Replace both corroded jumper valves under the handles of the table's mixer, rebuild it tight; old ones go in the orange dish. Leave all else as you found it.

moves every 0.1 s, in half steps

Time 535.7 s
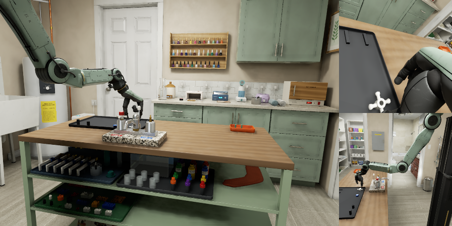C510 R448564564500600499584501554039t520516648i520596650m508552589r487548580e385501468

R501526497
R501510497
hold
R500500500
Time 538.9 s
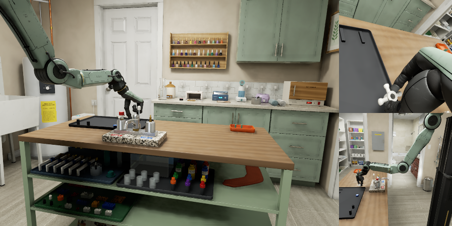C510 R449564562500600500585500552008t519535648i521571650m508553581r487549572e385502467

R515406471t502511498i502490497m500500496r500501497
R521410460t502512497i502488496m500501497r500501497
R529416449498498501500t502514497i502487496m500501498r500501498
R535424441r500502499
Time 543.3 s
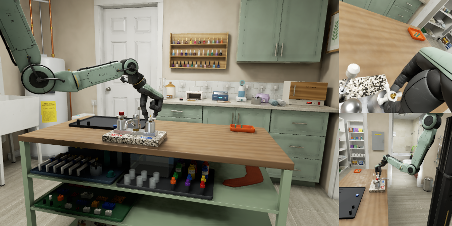C510 R480553509500600500584500554011t519533649i521572650m508554576r487552568e386509441

R500500500500498500500t500499500i500501500
Rt500497500i499503500
R500496500t500494500i499508500m500500502r500499503
R500486500500502500500t500492500i498512500m500497505r500499506
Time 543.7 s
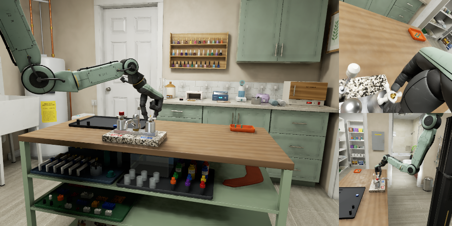C510 R480552509500600500584500555018t519529649i520578651m508553578r487551570e386509441

R500472500m500499508r500499506
R498448501t500498500m500500505r500499506
R496428505500496500500m500500503r500498505
R479420523500492500500t500502500m500500503r500498504
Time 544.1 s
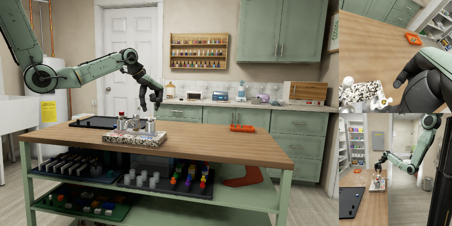C510 R479540510500600500583499556025t519525649i519586651m508552584r487549577e388508442

R458424544498490501500r500499503
R439448562498488501500m499500503
R427476574498488501500m499500503
R421498579501488502500
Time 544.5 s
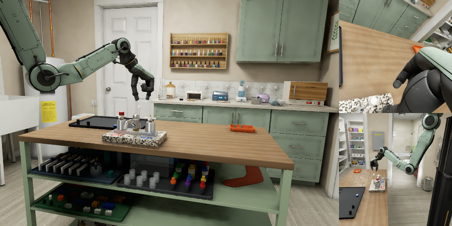C510 R465530524501600499578500563023t519526649i519586651m508551588r487549580e387508447

R422512581501488502500m500501502
R423524578501488502500
R424530577501488502500
R425538575500490500500
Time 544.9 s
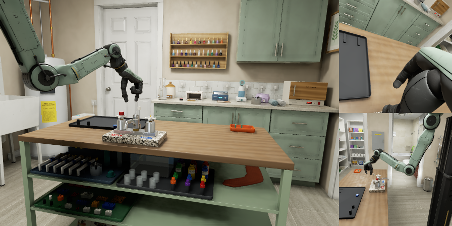C510 R448536541500600499572501569023t519526649i519586651m508552589r487549580e382508451

R427542574502490499500
R428546571503488501500
R431550569501488502500
R435558567501488502500
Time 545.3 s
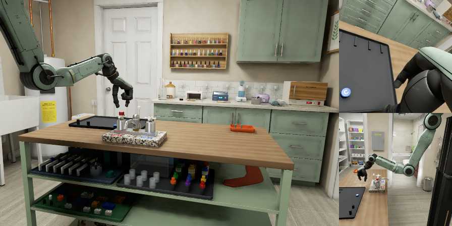C510 R432546556500600499566501575023t519527649i519586651m508552589r487549580e378507456

R438564565503488501500
R443570558503490501500
R452570545502492499500
R470562528502492499500
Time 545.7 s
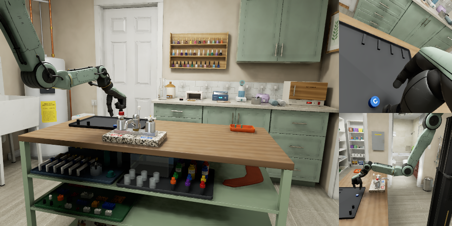C510 R421561568500600499560501580023t519527649i519586651m508552589r487549580e376506461

R487552514
R499530503501498502500
hold
hold
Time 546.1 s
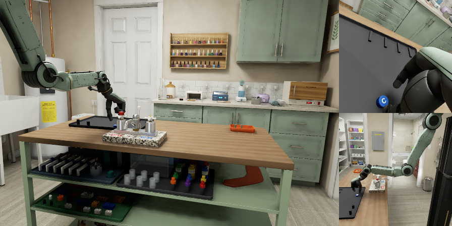C510 R420567569500600499559501581023t519527649i519586651m508552589r487549580e376505462

hold
R501526502t500501500
R504552502
R503552501
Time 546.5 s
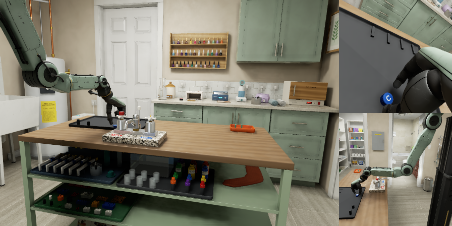C510 R420574569500600499559501581023t519527649i519586651m508552589r487549580e376505463

R503536501502500499500
R500520500
R499506498
hold
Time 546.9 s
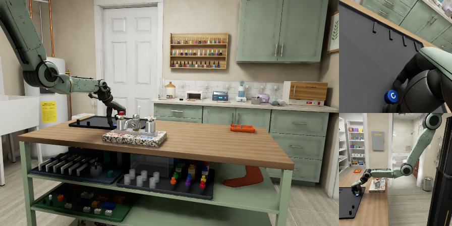C510 R420577569500600500559500581023t519527649i519586651m508552589r487549580e377505463

hold
Rt500502500i501495500
Rt500505500i501492500
Rt500505500i501492500
Rt500505500i501492500
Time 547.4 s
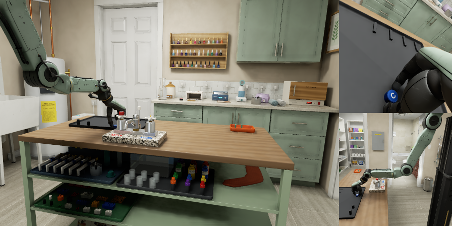C510 R420577569500600500559500581015t520531649i520579651m508552589r487549580e376505463

Rt500505500i501492500
Rt500505500i501493500
Rt500501499i500496499
Rt501506498i501492497m500500499r500500499
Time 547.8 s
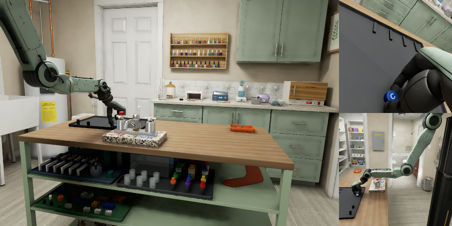C510 R420577569500600500559500581011t520533649i521574651m508552589r487549580e376505463

Rt501512497i502488496m500500496r500500496
Rt501516496i502486495
R500498500m500500496r500500496
R500490500t501516496i502486496m500500496r500500497
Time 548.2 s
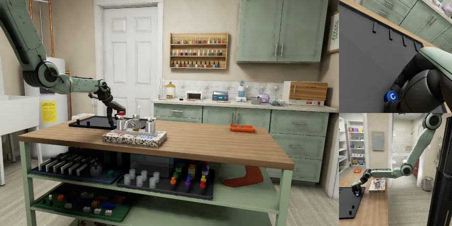C510 R420577569500600500559500581009t519534649i521572650m508553586r487549576e376505463

R500476500500498500500m500500496r500500497
R502458496500496500500m500500496r500501497
R508440493500494500500
R518424483500492500500t502515496m500500496r500501497
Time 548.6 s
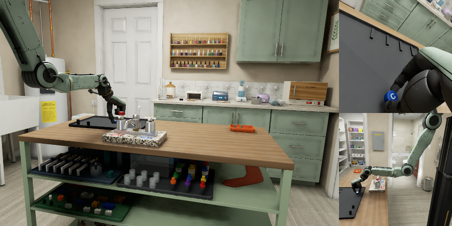C510 R421570569500600500557500582009t519535649i521573651m508553581r487549572e376506461

R527416471500492500500
R539416459498490501500m500500497r500501497
R549422452498490501500m500501498
R555432443498490501500
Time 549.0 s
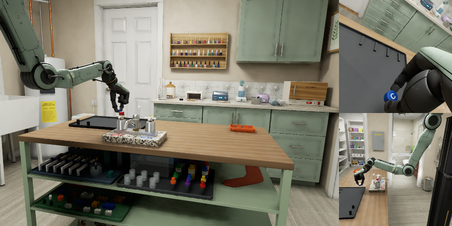C510 R428552562500600500552499586009t519535649i521573651m508553577r487550569e378507456

R558440437498488501500m500501499r500501499
R564446434498488501500
R567454432500490500500
R569462431500490500500
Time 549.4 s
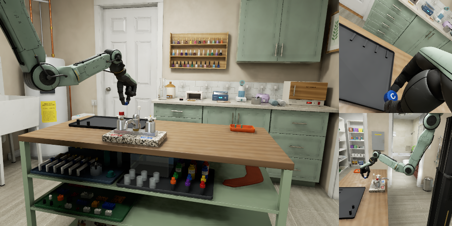C510 R443538546500600501543499590010t519535649i521573651m508554576r487551568e383507452

R570468428498490501500
R573472426498490501500
R573480426498490501500
R572490425497490499500
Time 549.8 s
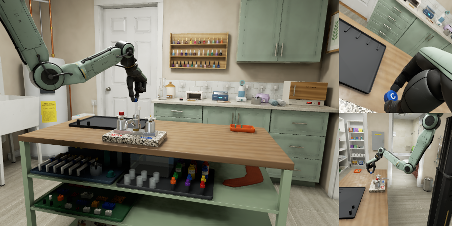C510 R458532530500600501536499593010t519535649i521573651m508554576r487552568e390506449

R572498425499490498500
R571512427500490500500
R569526431498492501500
R554540444497492499500
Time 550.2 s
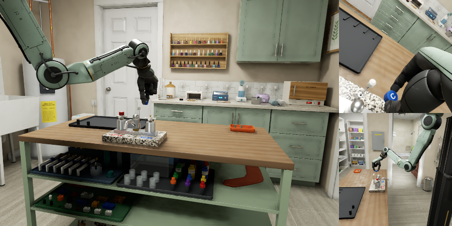C510 R474535514500600500529500596010t519535649i521573651m508554576r487552568e398505445

R535548464499492498500
R517544481
R506532494500498500500
R500518500
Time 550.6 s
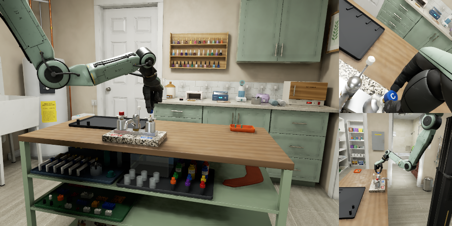C510 R479544509500600500525500597010t519535649i521573651m508554576r487552568e400504443

hold
hold
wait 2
R501500502
R501504502
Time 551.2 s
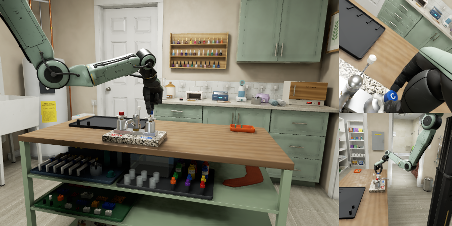C510 R479545509500600500525500597010t519535649i521573651m508554576r487552568e400504443

R501506502
R500508500
R498508501
R498508501
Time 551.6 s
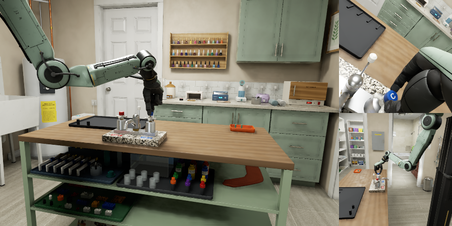C510 R479546509500600500525500597010t519535649i521573651m508554576r487552568e400504443

R500508500
hold
R500502500
hold
hold
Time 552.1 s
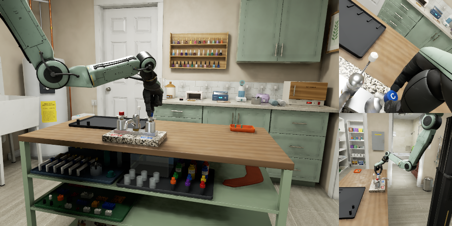C510 R479547509500600500525500597010t519535649i521573651m508554576r487552568e400504443

R500502500500512500500
R500502500500526500500
R500502500500542500500
R502502499500558500500
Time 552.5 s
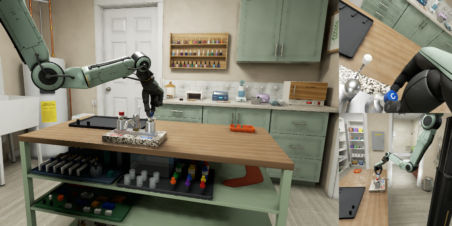C510 R479547509499600501547500588010t519535649i521573651m508554576r487552568e395506442

R502502499499564498500
R500502500497564499500
R502502499500564500500
R501502497500564500500
